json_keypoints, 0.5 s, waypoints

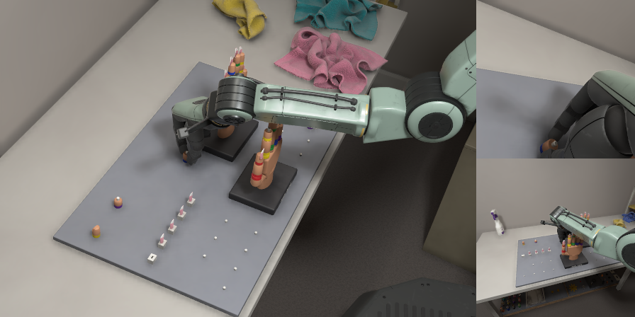R 681 -54 35, 0 0 -100, 60 -80 0, 3, tips 19 41 149, 21 73 150, 8 52 90, -13 48 80. Base. Camera 523 1120 1154, 3 -73 -69, -98 -14 10
{"arm": {"points": [680.7, -53.9, 154.6, 674.0, -44.5, 34.6, 687.7, -62.6, 34.6], "thumb": [19.1, 41.1, 149.1], "index": [20.9, 73.4, 150.3], "middle": [8.2, 52.2, 89.5], "ring": [-13.3, 48.1, 79.7]}, "base": [0.0, 0.0, 0.000]}

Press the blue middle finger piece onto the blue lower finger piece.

{"arm": {"points": [680.1, -53.7, 153.6, 674.3, -45.6, 33.6, 686.4, -61.6, 33.6], "thumb": [21.1, 56.6, 143.6], "index": [23.1, 59.4, 145.1], "middle": [8.2, 51.7, 84.6], "ring": [-13.3, 48.4, 74.6]}, "base": [-0.2, 0.0, 0.000]}
